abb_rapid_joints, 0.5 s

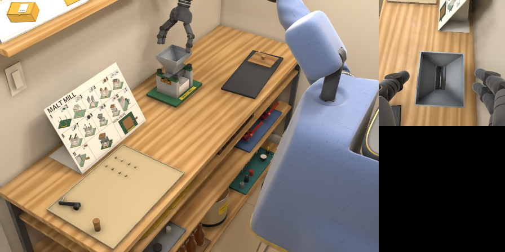R joints 115 45 -129 55 -78 50 101, 906 -557 262, 1 43 -90, 100 -4 -1, 128, tips 0 -76 176, 15 75 178, -15 75 178. Torso joints 664. Base. Camera -146 1031 1297, 41 -67 -63, -85 -53 1
MoveAbsJ [114.6,44.9,-128.6,54.9,-78.1,50.5,101.0], vmax, fine, tool0;
g_MoveTo 128.3;
Set_thumb [0.0,-76.2,176.3];
Set_index [15.2,74.5,178.2];
Set_middle [-15.2,74.7,177.8];
Set_torso [664.0];
Set_base [0.0,0.0,0.0];

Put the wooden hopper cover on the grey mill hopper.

MoveAbsJ [114.8,44.5,-129.0,54.3,-78.8,51.1,100.3], vmax, fine, tool0;
g_MoveTo 128.4;
Set_thumb [0.0,-76.4,176.4];
Set_index [15.2,75.1,178.0];
Set_middle [-15.2,75.2,177.7];
